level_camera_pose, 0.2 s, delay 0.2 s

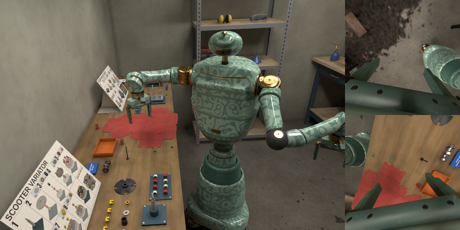R -199 608 1162, 0 100 -1, -79 0 -62, 110. L 716 749 923, 0 100 0, -86 0 51, 110. Base. Camera 832, -2 46 89, 100 4 0
R450652541500600499421500438110 L679687481500600500414500551110 B500500500

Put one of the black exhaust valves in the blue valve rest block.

B510503512
